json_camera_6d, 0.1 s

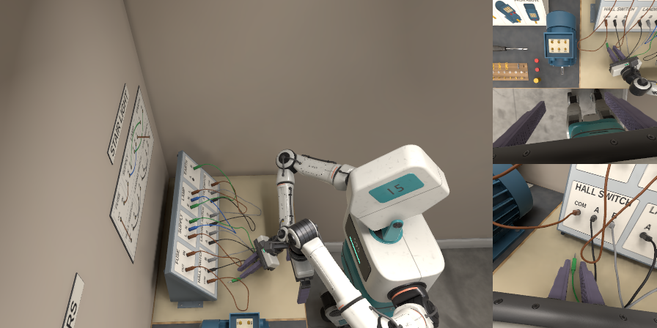R -16 432 1694, -65 63 41, -31 -72 62, 20. L 148 343 1275, 2 65 76, -17 -75 64, 128. Base. Camera 2427, -2 -65 -76
{"right": {"position": [-0.016, 0.432, 1.694], "rotation": [-0.689, -0.278, -0.669, -0.310, -0.721, 0.619], "gripper": 0.020}, "left": {"position": [0.148, 0.343, 1.275], "rotation": [-0.985, 0.144, -0.094, -0.171, -0.750, 0.639], "gripper": 0.128}, "base": [0.000, 0.000, 0.000]}

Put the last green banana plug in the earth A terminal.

{"right": {"position": [-0.020, 0.436, 1.696], "rotation": [-0.689, -0.278, -0.669, -0.310, -0.721, 0.619], "gripper": 0.020}, "left": {"position": [0.148, 0.343, 1.275], "rotation": [-0.985, 0.144, -0.094, -0.171, -0.750, 0.639], "gripper": 0.128}, "base": [0.000, 0.000, 0.000]}
